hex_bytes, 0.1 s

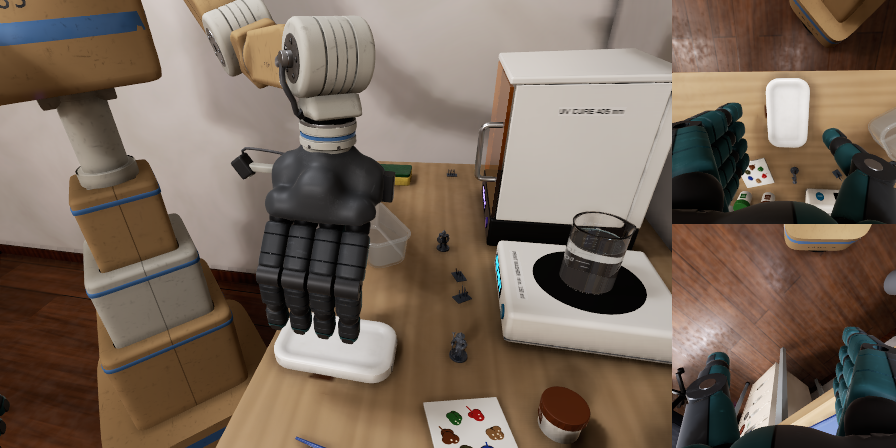R -439 334 171, 0 100 0, 87 0 50, 156, tips 0 -96 181, 43 93 184, 14 93 184, -14 93 184, -43 93 184. L -31 321 400, -7 100 -4, 25 6 97, 114, tips 0 71 180, 43 -69 184, 14 -69 184, -14 -69 184, -43 -69 184. Camera 448, -4 51 86, 100 7 0

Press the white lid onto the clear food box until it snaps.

7FF8018668008008000008008008008008008008008008008008008008008008007FB80385C80080080043F800800800800800800800800800800800800800800800
